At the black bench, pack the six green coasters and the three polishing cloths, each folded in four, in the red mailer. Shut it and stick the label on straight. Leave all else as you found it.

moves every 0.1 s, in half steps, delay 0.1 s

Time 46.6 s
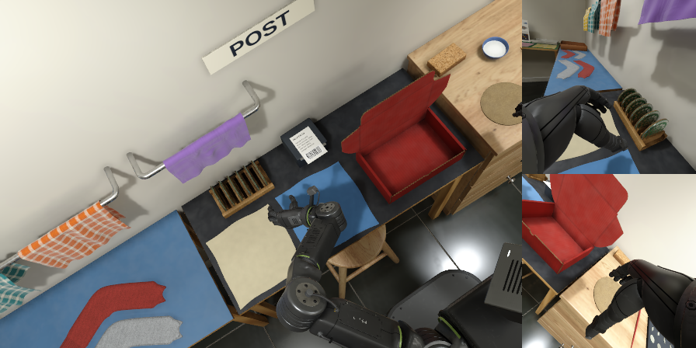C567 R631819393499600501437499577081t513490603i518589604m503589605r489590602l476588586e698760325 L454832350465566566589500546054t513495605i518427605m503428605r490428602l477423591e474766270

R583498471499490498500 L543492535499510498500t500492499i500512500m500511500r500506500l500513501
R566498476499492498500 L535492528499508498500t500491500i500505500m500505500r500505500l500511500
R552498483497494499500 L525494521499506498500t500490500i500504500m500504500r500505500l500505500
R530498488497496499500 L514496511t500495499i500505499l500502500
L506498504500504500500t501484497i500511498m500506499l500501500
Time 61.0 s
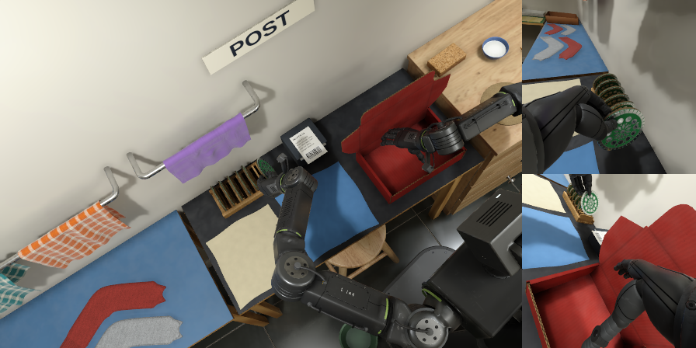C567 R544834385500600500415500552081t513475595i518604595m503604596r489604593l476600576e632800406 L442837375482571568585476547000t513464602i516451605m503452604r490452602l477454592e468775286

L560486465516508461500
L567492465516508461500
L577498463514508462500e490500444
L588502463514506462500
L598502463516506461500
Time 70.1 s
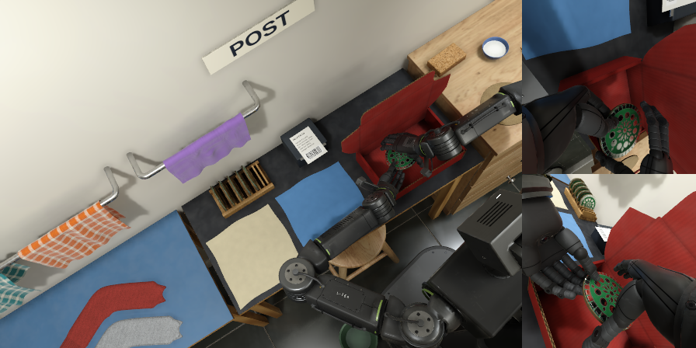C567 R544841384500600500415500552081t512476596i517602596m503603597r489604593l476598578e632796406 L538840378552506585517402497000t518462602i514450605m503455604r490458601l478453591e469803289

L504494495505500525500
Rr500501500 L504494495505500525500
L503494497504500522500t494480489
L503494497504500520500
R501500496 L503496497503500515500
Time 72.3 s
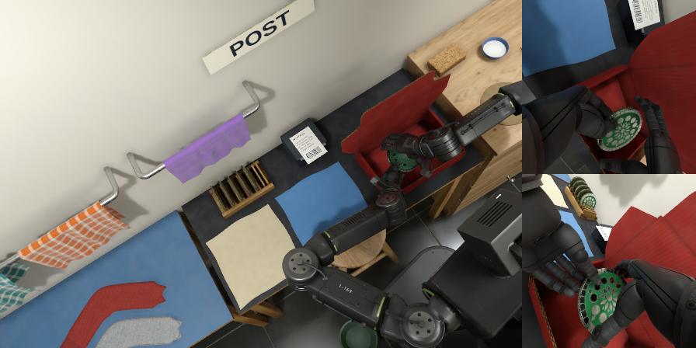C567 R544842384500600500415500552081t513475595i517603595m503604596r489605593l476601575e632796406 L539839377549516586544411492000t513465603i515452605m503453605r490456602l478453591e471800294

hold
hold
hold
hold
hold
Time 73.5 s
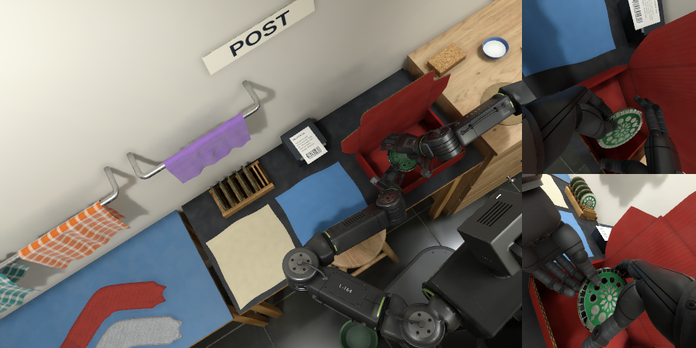C567 R544842384500600500415500552081t513475595i517603595m503604596r489605593l476600575e632796406 L539839377549516586544411492000t511465603i515452605m503453605r490455603l478453591e471800294

Lt496484492i500513494m500503498
Lt498484493i500510496m501503499
Lt500485494m501502499
Li500509497
Lt500485494i499508497m500502499
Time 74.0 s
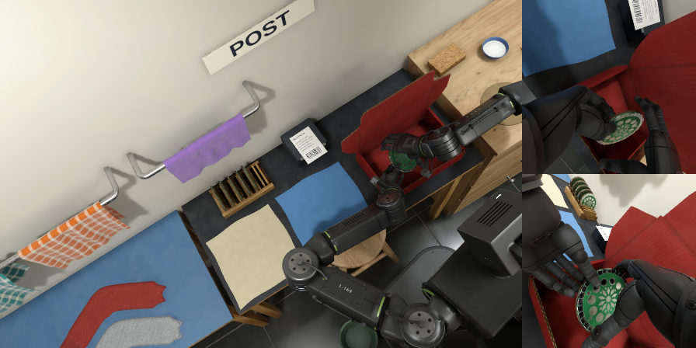C567 R544842384500600500415500552081t513475595i517603595m503604596r489605593l476600576e632796406 L539839377549516586544411492001t509468604i518454604m504453605r490454603l478453591e471800294

Lt501485494i499507497
hold
hold
hold
Lt502485494m500501499
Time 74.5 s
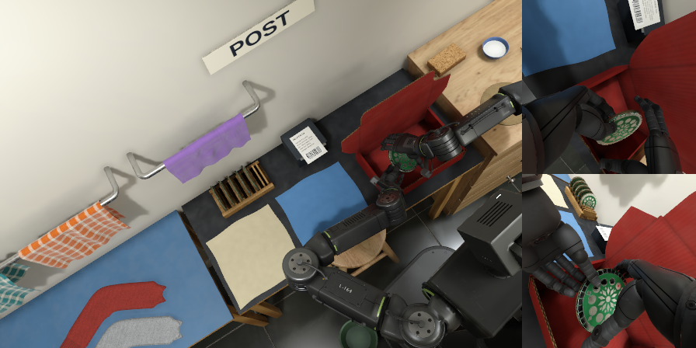C567 R544842384500600500415500552081t513475595i517603595m503604596r489605593l476600576e632796406 L539839377549516586544411492001t510468604i518454605m504453605r490454603l478453591e471800294

hold
hold
hold
Lt502485494m500501500r500504498
Lt503485494
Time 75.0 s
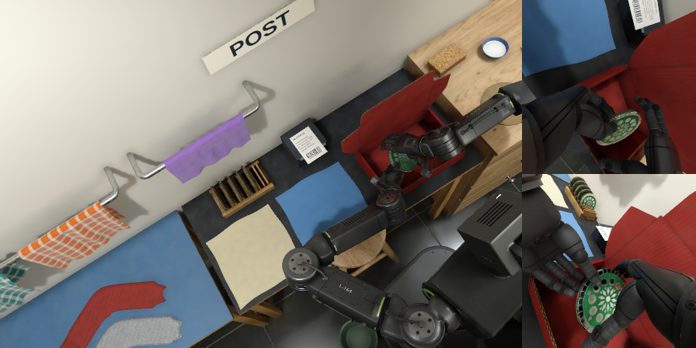C567 R544842384500600500415500552081t513475595i517603595m503604596r489605593l476600576e632796406 L539839377549516586544411492002t510468604i518454605m504453605r490455603l478453591e471800294

hold
Lr500503499
hold
hold
hold
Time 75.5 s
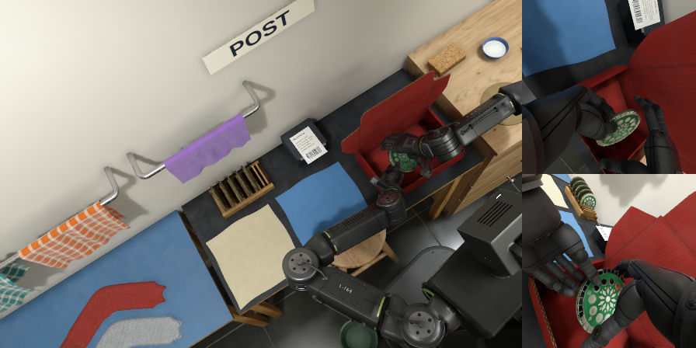C567 R544842384500600500415500552081t513475595i517603595m503604596r489605593l476600576e632796406 L539839377549516586544411492002t511467604i518453605m504453605r489455602l478453591e471800294

hold
Lt503485494
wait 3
L500498497500500494500
L497498497501500490500
L497498497500500482500t504485494r501503499
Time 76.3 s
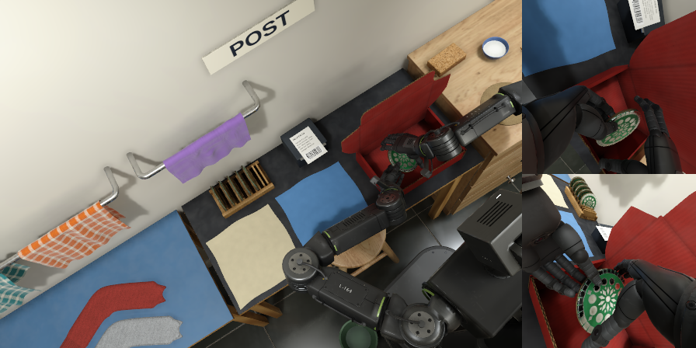C567 R544842384500600500415500552081t513475595i517603595m503604596r489605593l476600576e632796406 L539839377549516586544410492002t512467604i518453605m504453605r489455602l478453591e471801294

L495500496501500477500e493506481
L495500496501500474500
L495500496501500474500
L495500496501500472500
L495500496501500472500
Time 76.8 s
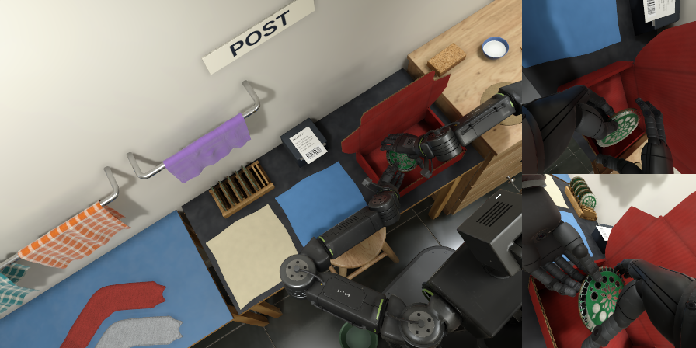C567 R544842384500600500415500552081t513475595i517603595m503604596r489605593l476600576e632796406 L538839377551508586529405492002t513467604i518453605m504453605r489456602l478453591e469802290

L495500496501500474500
L496498499501500477500
L497500497500500482500
L498500499500500484500
hold
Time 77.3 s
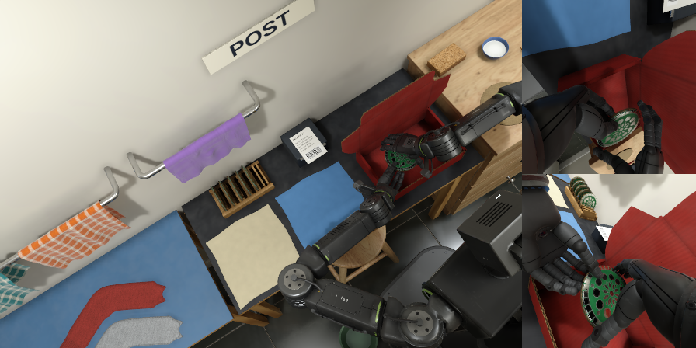C567 R544842384500600500415500552081t513475595i517603595m503604596r489605593l476600576e632796406 L537839377551498586510401492002t513467604i518453605m504453605r489456602l478453591e468806285

hold
L500498497
hold
hold
Rt500504503i500495504m500494504r500493504l500494505
Rt500510506i500490507m500489507r500487508l500489509
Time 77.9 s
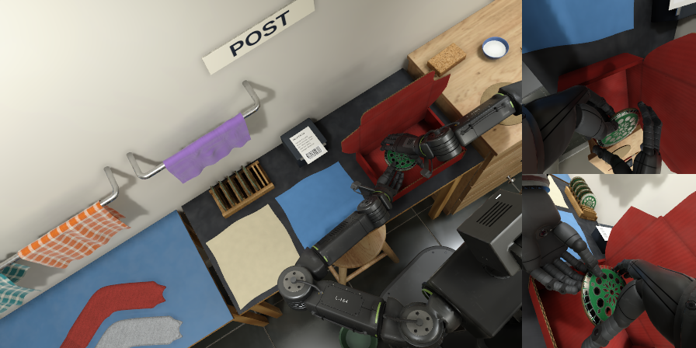C567 R544842384500600500415500552081t513475595i517603595m503604597r489604594l476600576e632796406 L537839377551496586506401492002t513467604i518453605m504453605r489456602l478453591e468807284

Rt500511507i500488508m500488508r500487508l500489508
Ri500493504m500493504r500495503
Rt500499499i500498500m500499500r500495502
R501500498i500492503r500496501 Lt503484493i498510496
Rt499505501i500491504m500498500l500502499
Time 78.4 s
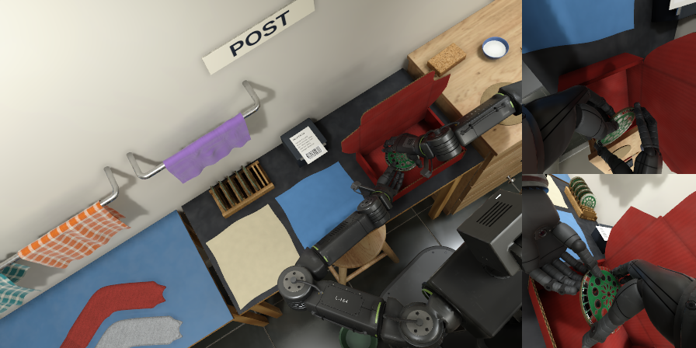C567 R544841384500600500415500552081t514481599i517596601m503593603r489590602l477585588e632796406 L537839377551497586506401492002t513467604i518452605m504453605r490457602l478453591e468807284

Rt499504501i501495502
Ri501498500
Rt499504501i500497501
Rt499507503i500493503m500494502r500498500l500499501
Rt499511504i500491503r500495500l500497502
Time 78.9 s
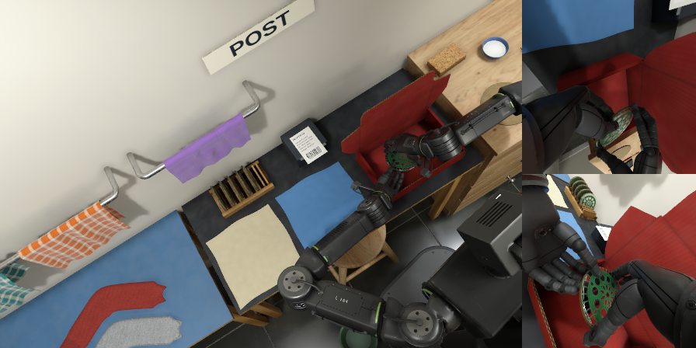C567 R544842384500600500415500552081t513483599i518593602m503592604r489588602l477586587e632796406 L537839377551497586506401492002t514467603i517452605m504453605r490457602l478453591e468807284

hold
Rt500511503i500490503m500494501
hold
Ri499488504m500491501
Lt500492497i500506498r500501500
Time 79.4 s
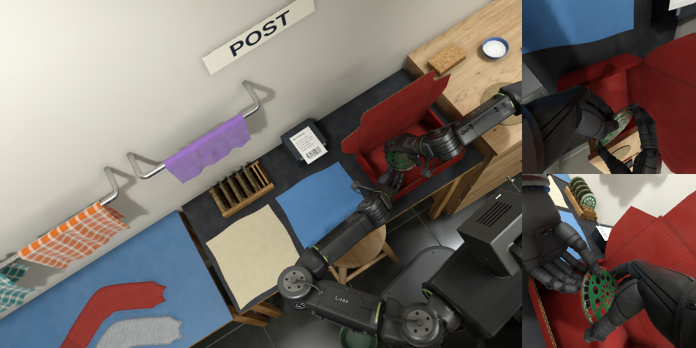C567 R544842384500600500415500552081t513486601i518594602m503593604r489583602l477583588e632796406 L537839377551497586507401492002t514467603i517452605m504453605r490457602l478453591e468806284

Lt499500500i500501500m500501500r500500501
Rt500509502i500488504m500495501r500497500l500499501 Lt499501500i500499500m500499500r500498500l500499500
Rt501507502i500491501m500496500r500495500l500497501 Lt499501500m500498500r500497500l500498500
Rt500503501m500498500 Lt499501499i500499499m500497500r500497500l500497500
Rt500500501i500498500l500498501 Lm500497500r500497500l500497500
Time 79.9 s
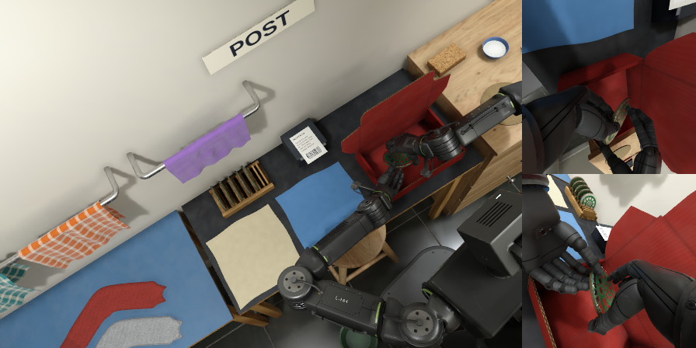C567 R544842384500600500415500552071t513496604i517578607m503582606r489580602l477580589e632796406 L537839377551497586506401492007t515470604i516448606m504452605r490455602l478452591e468806284

Rt500501501i500496499m500498500
Rt500500501i500508499m500505500r500510500l500507496
Rt500496499m500506500r500507500l500507497 Lt499505500i500496500m500494500r500492500l500493500
Rt500494498m500507499r500508500 Lt499507501i501495500m500493500
Rt500495499i500505499m500503500l499503498 Lt498508501i501495500r500492500l499494500
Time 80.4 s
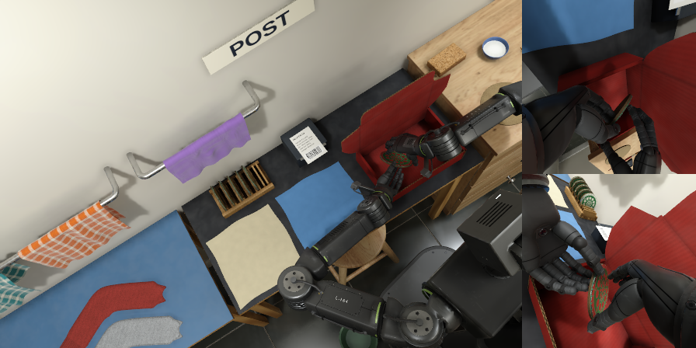C567 R544842384500600500415500552078t512494604i517585606m503586606r489586602l477585587e632796406 L537839377551496586506401492015t514473604i517445605m504446606r490449602l478446591e468807284

Lt499503501i501499501m500499500
Li500501500
Rl500501500 Lt500499500i500502500
Lm500501500
hold
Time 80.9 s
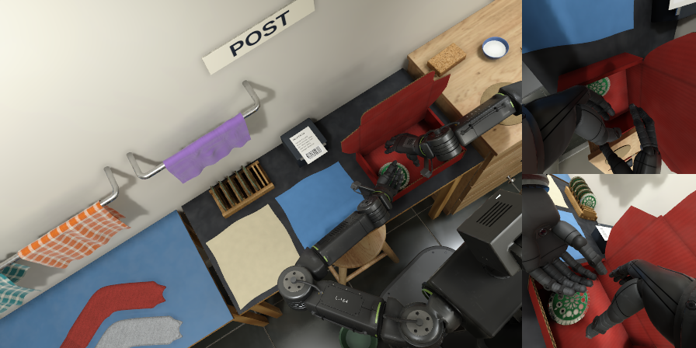C567 R544842384500600500415500552081t512490603i517588604m503588606r489589603l476588586e632796406 L537839377551496586506401492022t513478605i517443605m504443605r490443602l477442591e468807284

hold
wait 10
L491498479
L481496457t500499500m500501500r500501500l500501500
L468494433i500501500
L460492421
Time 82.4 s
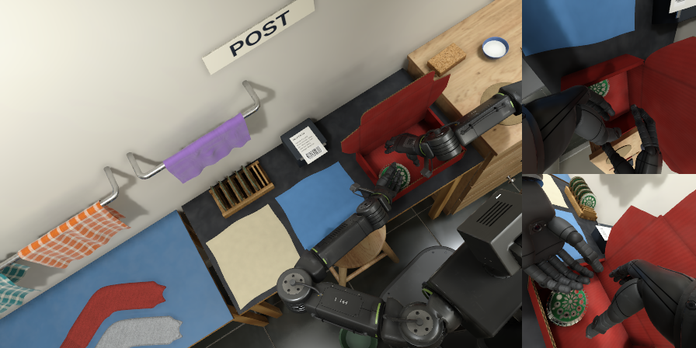C567 R544842384500600500415500552081t512490603i517588604m503588606r489589603l476587586e632796406 L536839374551497586507401492021t513478605i517444605m504444605r490444602l477442591e467806281

L445488423496498507500e478458409
L430486434493498515500e483438419
L414484452489496525500e487422433
L403482466487494531500e490418444
L394478479484492534500e498422456
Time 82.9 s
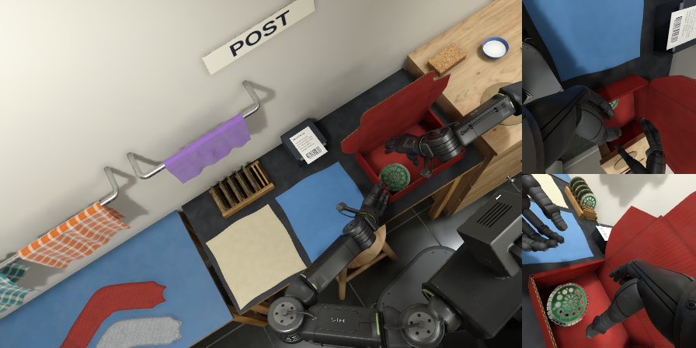C567 R544842384500600500415500552081t512490603i517588604m503588606r489589603l476587586e632796406 L523837360550503587514401496019t513477605i517445605m504445605r490444602l477443591e463798263

L387478490483492535500
L386480497483492535500
L389484499481492537500
L397488500481492537500
L404490501481492537500
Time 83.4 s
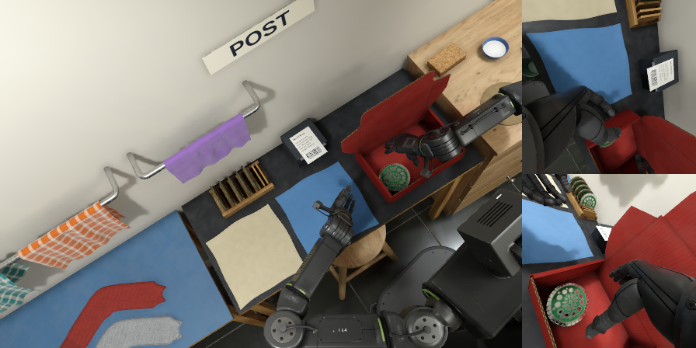C567 R544842384500600500415500552081t512490603i517588604m503588606r489589603l476587586e632796406 L499834357541525587538408508019t513477605i517445605m504445605r490444602l477443591e463784255

L409494501483492538500
L414498502483492538500e504474520
L416502502483490538500
L418502503483490538500
L418502503483490538500
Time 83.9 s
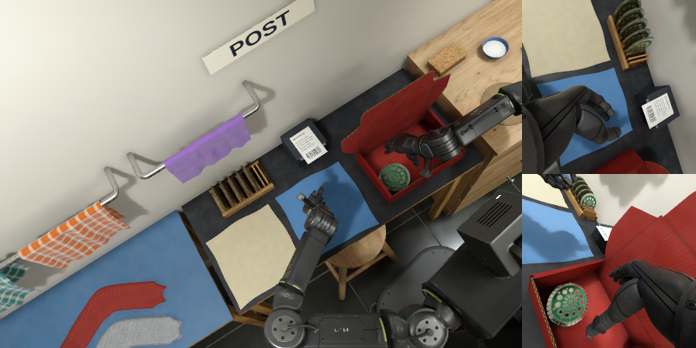C567 R544842384500600500415500552081t512490603i517588604m503588606r489589603l476587586e632796406 L479834358527546585561423522019t513477605i517445605m504445605r490444602l477443591e463779256

L419506504483492538500
L423508507483490538500
L423510510483490538500
L426512512481490537500
L426512515483492538500e505494555
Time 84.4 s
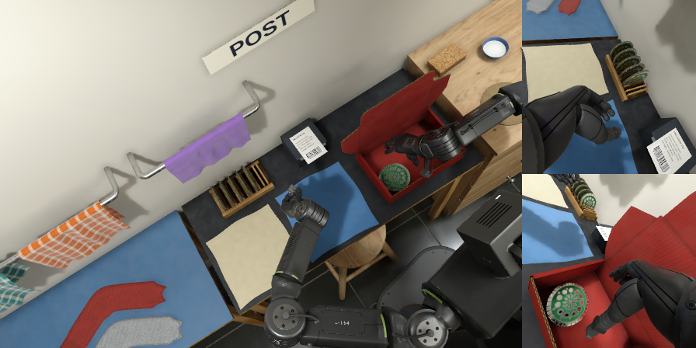C567 R544842384500600500415500552081t512490603i517588604m503588606r489589603l476587586e632796406 L461836359507561579577446534019t513477605i517445605m504445605r490444602l477443591e464776262

L426514518482492540500e507496562
L426514521482492540500e509500566
L427520527483490538500e511510573
L429524533483490538500e514518578
L435530539485492535500e517526584
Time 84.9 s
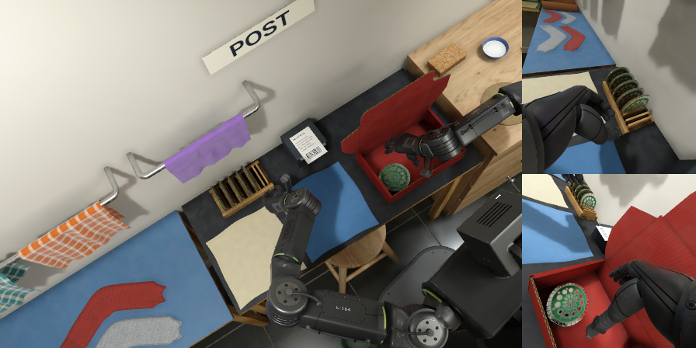C567 R544842384500600500415500552081t512490603i517588604m503588606r489589603l476587586e632796406 L444840363485570570586474544019t513477605i517445605m504445605r490444602l477443591e465776274

L442532540485492532500
L451530535489494525500
L464524527493496520500
L478514516497498513500
hold
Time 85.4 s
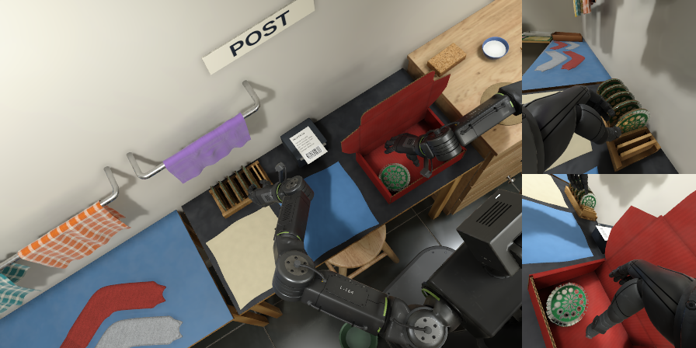C567 R544842384500600500415500552081t512490603i517588604m503588606r489589603l476587586e632796406 L431847371467571562587497550019t513477605i517445605m504445605r490444602l477443591e469782289

hold
hold
R500504497t500501501i500499501m500498500r500498500l500498501
R498508496500502500500t500506501i500494501m500494500r500493500l500495503
R497512495t500507501i500492501m500500499l500496502
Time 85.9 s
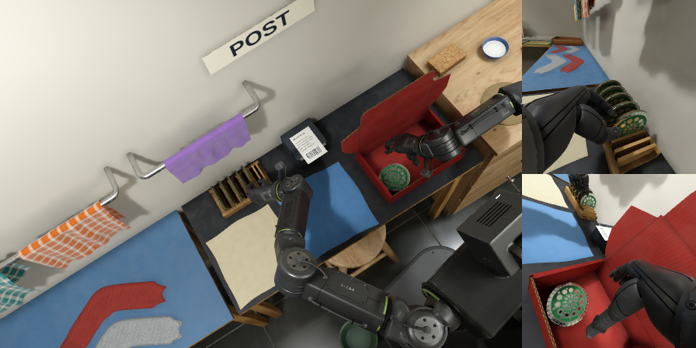C567 R544842384500600500415500552081t512491604i517587605m503587606r489588603l476586587e632796406 L430848372465571561586500550019t513477605i517445605m504445605r490444602l477443591e469783291

R497514495t500505502i500499501m500499500r500495499l500497502
R497518495500504500500t500499500i501505498m500498500r500500499l500499500
R495518496t500503500i501500498m500491500r500495500l500496502
R495520496500504500500t500508500i500492499m500488500r500490500l500492503
R494520495t500509500i500489500m500488500r500487500l501488502
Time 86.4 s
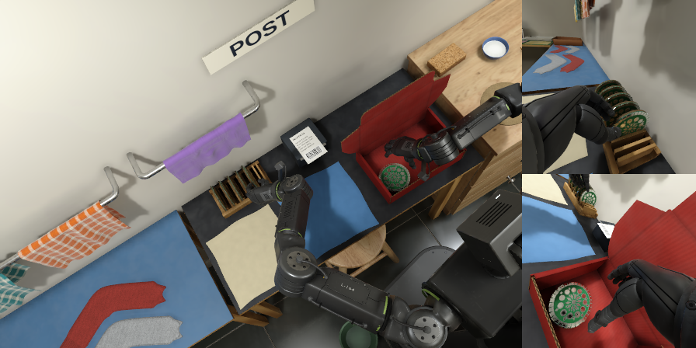C567 R543846384500600500416500554070t512497605i518581605m503579605r489579602l476580590e630798407 L430848372465571561586500550019t513477605i517445605m504445605r490444602l477443591e469783291

R495522493500504500500i500488500m500488500r500488500l501486501
R495524493t500505499i500488500m500488500r500488500l500489500
R495528493500504500500t500508499i500488500m500488500r500488500l500489500
R497534492t500510500i500488500m500488500r500488500l500488500
R496546489t500510500i500488500m500488500r500490500l500493500
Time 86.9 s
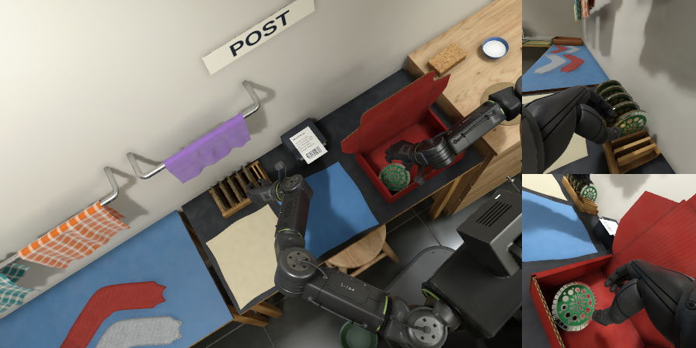C567 R542851383501600500417501556038t512510605i518561605m503560605r489559602l477559592e628801407 L430848372465571561586500550019t513477605i517445605m504445605r490444602l477443591e469783291

R499554486t500511500i500489500m500494500r500495500l500495500
R500558484t500512500i500494500m500494500r500495500l500496500
R502554483t500505500i500496500m500496500r500496500l500496500e490526496
R502544486t500505500
R501532490t500506500
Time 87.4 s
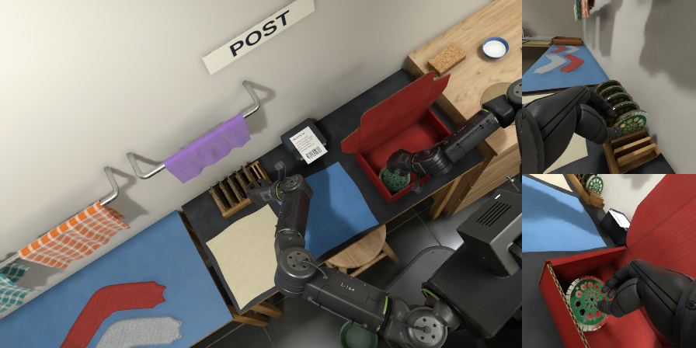C567 R541863380501600500418501557012t512524605i518549606m503549606r489549602l477551592e626808406 L430848372465571561586500550019t513477605i517445605m504445605r490444602l477443591e469783291

R501520493t500506500
Rt500505498i500497499m500499499
Rt500502500i500499500
R501498498t500501500
Ri500501500
Rm500501501
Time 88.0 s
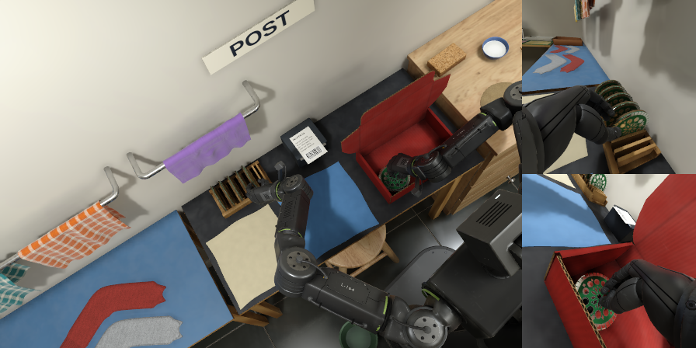C567 R541866379500600500418500557004t513531605i518547605m503547605r489548602l477550592e625810406 L430848372465571561586500550019t513477605i517445605m504445605r490444602l477443591e469783291

R501502498
R501504498
R501506498
R501508498
R501508498
R501508498
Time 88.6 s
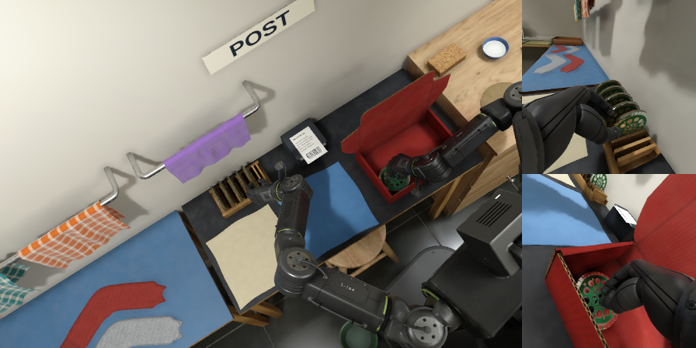C567 R542867379500600500418500557004t513531605i518547605m503548606r489548602l477550592e625810405 L430848372465571561586500550019t513477605i517445605m504445605r490444602l477443591e469783291

R501508498
R501508498
R501508498
R501506498
R501506498
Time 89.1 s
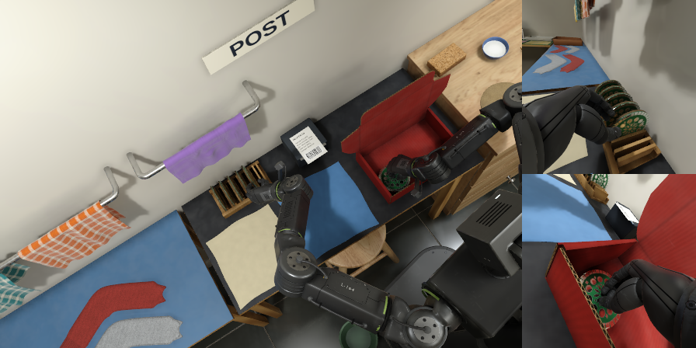C567 R542870379500600500418500557004t513531605i518547605m503548606r489548602l477550592e625811405 L430848372465571561586500550019t513477605i517445605m504445605r490444602l477443591e469783291

R501498498
hold
hold
hold
hold
hold
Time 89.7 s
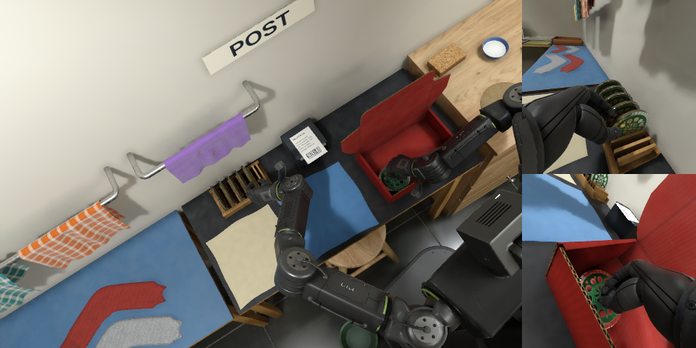C567 R542869379500600500418500557004t513531604i518547605m503548606r489548602l477550592e625811405 L430848372465571561586500550019t513477605i517445605m504445605r490444602l477443591e469783291

hold
R501502498
R500504500
R498504506500500503500
R494504513502500504500
R491504519503500505500
R489502522505500504500
R488502524505500504500
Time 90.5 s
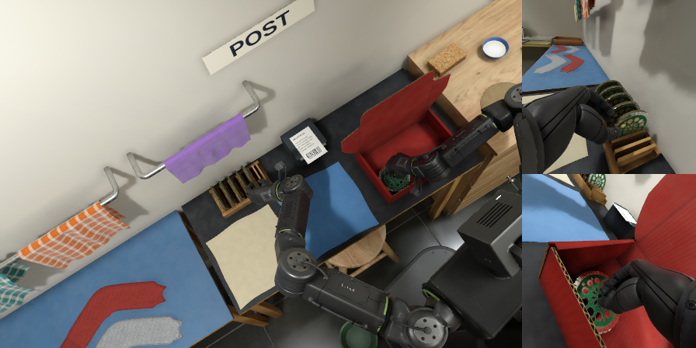C567 R540869381498600501417498556006t514530605i518547605m503548606r489548602l477550592e626811405 L430848372465571561586500550019t513477605i517445605m504445605r490444602l477443591e469783291

R489502525505500504500
R490500523503500505500t498503499
R490500523503500505500
R490500523505502504500
R490498521505500504500
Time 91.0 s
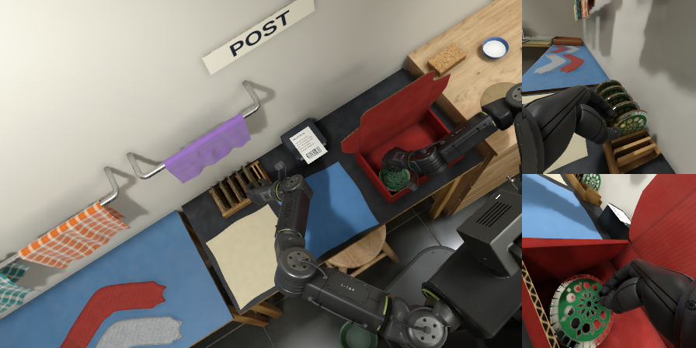C567 R538869387495600503418494556003t512532604i518547605m503548606r489548602l477550592e626811405 L430848372465571561586500550019t513477605i517445605m504445605r490444602l477443591e469783291

R490498521505500504500
R490500521503500505500
R490500521503500505500t501499500
R490502521503500505500
R493502515t501499501
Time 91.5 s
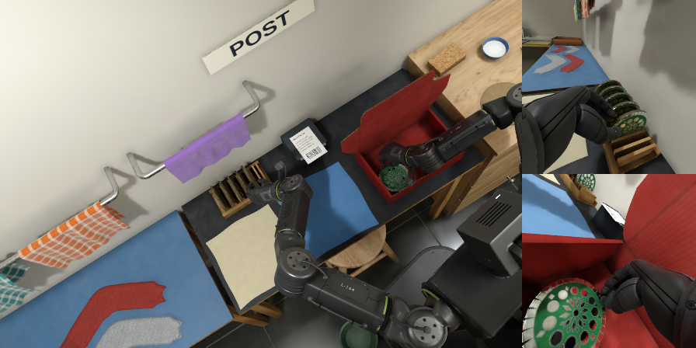C567 R535869391492600506418490556003t512532604i518547605m503548606r489548602l477550592e627811405 L430848372465571561586500550019t513477605i517445605m504445605r490444602l477443591e469783291

hold
hold
Rt499500500
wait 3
R508484499 L499500502
R515464497 L495502503
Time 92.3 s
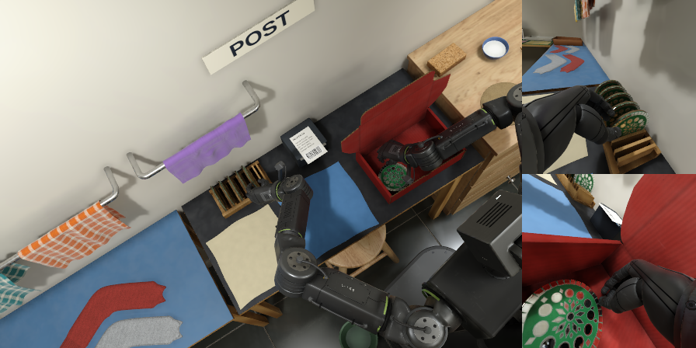C567 R535869393491599506418489556004t513531605i518547605m503548606r489548602l477550592e627811405 L430848372465571561586500550019t513477605i517445605m504445605r490444602l477443591e469783291

R525438498 L493504505
R532426496 L492504503
R543426508500502497500 L490504505
R553432522497504495500 L489506506t500499500m500501500
R566442536494504492500 L492508509i500501500
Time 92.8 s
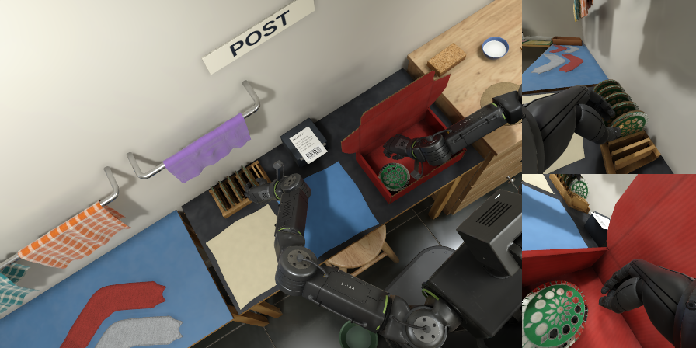C567 R540858393491599507418489556004t513531605i518547605m503548606r489548602l477550592e633805405 L428849373465571561586500550019t513477605i517445605m504445605r490444602l477443591e470784292

R577448546492504491500 L492508509
R583454551492504491500 L496508507
R586456551494504489500 L496508507r500502500l500502500
R584460546494506492500 L496512507500500500500t500495499i500502500m500501500
R585462542497508495500 L495514509t501490498i500505499m500502500r500503500l500503500
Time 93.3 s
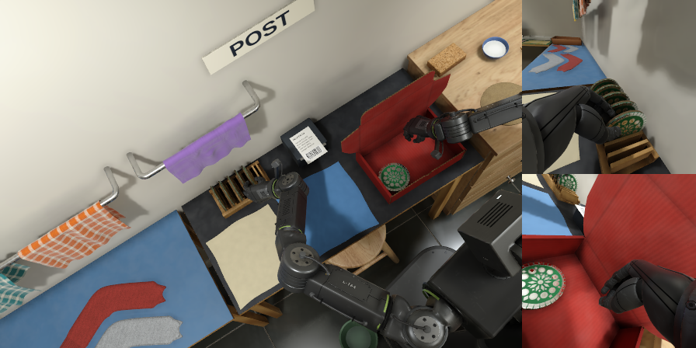C567 R556847402497600502419497559004t513531605i518547605m503548606r489548602l477550592e651796400 L427850375464571561586500551017t513476605i517446605m504447605r490445602l477443591e471786294

R588466536497510497500 L495516512t501486496i500507498m500503500
R587468531500510497500 L495516515t501491497r500502500l500503500
R584472525500508497500 L497518516t500492497i500505498m500502500r500506500l500505500
R574476522501508498500 L496520517t501492497r500505500
R558482519 L496520517l500503500
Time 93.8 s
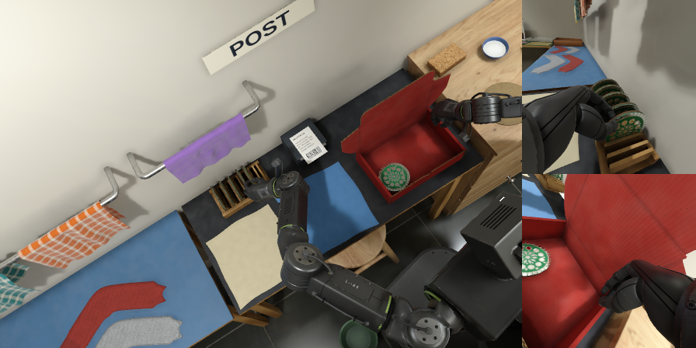C567 R576839409499600501423499564004t513531605i518547605m503548606r489548602l477550592e669791387 L427850375463571560586501552002t514466602i518451604m503451603r490449602l476448592e472787296

R542488518498504499500e536498462 L496520517i500505499
R522494514498502499500 Lr500502499
R508498509
Lt500492497i499506498m500503501l500501500
hold
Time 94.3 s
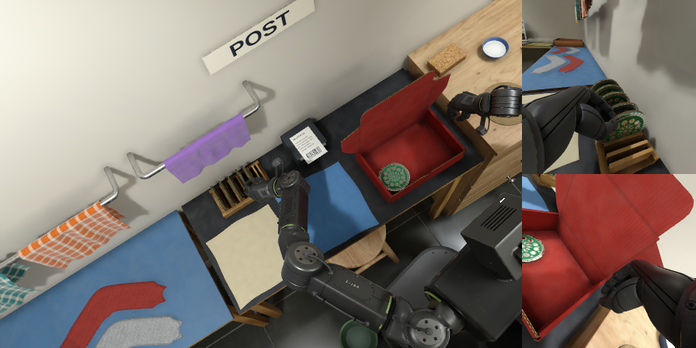C567 R586836412499600501425499566004t513531605i518547605m503548606r489548602l477550592e676789379 L427850375462571560585502552002t514465602i518451605m503450603r489452602l476451591e472788296

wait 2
L494522519
R491504508
R491506511
R490508512
Lt501493497
Li500505498
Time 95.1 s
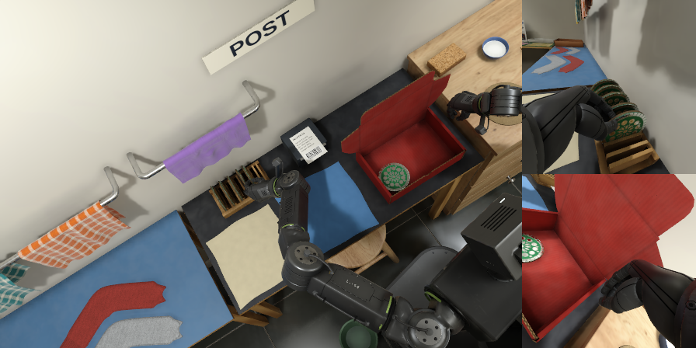C567 R585836412500600501425499566004t513531605i518547605m503548606r489548602l477550592e676790380 L427850375462571560585502552002t513465602i517451604m503450603r489452602l476452591e472788296

hold
hold
Lt501491496i500507498
Lt501490496m500504500
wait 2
L497518513l500501500
L498512509t501492497i500505498m501503500
L499506504t500497499i500502499m500501500r500501500l501500500
L500498497501502498500t500501500i500499500m500499500r500499500l500499500
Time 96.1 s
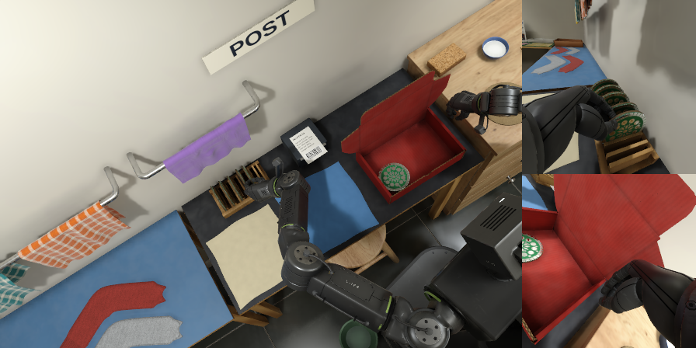C567 R585836413500600501425499566004t513531605i518547605m503548606r489548602l477550592e675790380 L427850375462571560585502552001t514465602i518451605m503451603r489452602l476453591e472787296

L503486487499496504500m499498500r500499500l500498500
L510480482496490510500t500499500m500499500r500501500l499499500
R502496494 L513480485493484515500t500500499m500499500r500500499l500499500
L512486489491480516500t500502500i500498500m500497500r500498500l500497500
L508490491491480516500t500505501i500497500m500498500r500494500l500494500
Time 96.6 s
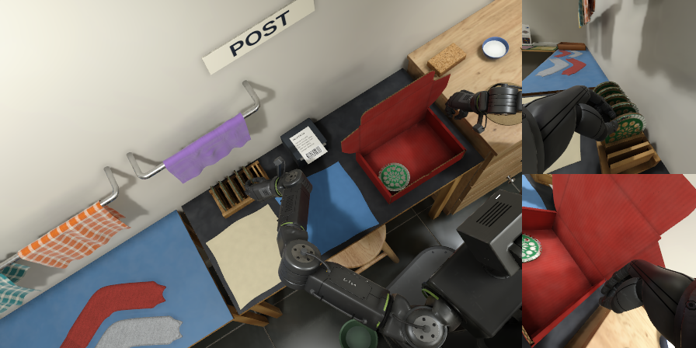C567 R585837413500600501425499567004t513531605i518547605m503548606r489548602l477550592e676790380 L428849374457570557583506555004t514466602i518450605m503449604r489452602l476451592e472786296

L507494492490482515500t499507502m500498501r500494500l500493500
L505494494492484512500t499507501i500498500r500496500
L505494494494488510500t499505501i500498501m500499501e517500526
Lm501499501e513498519
L501496496499496504500
